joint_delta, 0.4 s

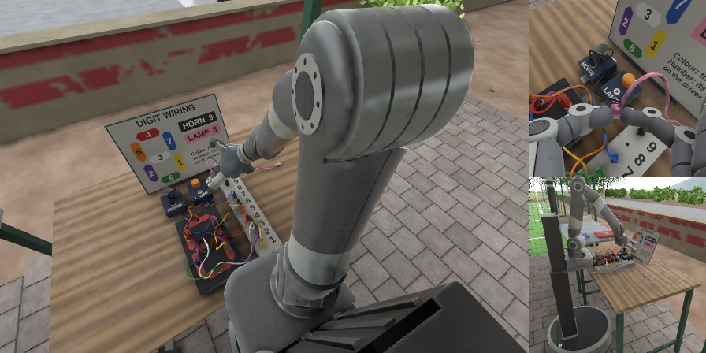R joints 30 3 19 141 62 48 -47, 492 94 979, 42 57 -70, 79 -61 -2, 7, tips 0 -18 157, 30 116 164, 0 13 159, -30 121 161. Torso joints 696. Base. Head -26 53. Camera 7 125 1557, 54 -26 -80, -44 -90 0

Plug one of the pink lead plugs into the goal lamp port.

R476578580531848339317493t500522485i500505496m500466473r500505495 T501 B500500500
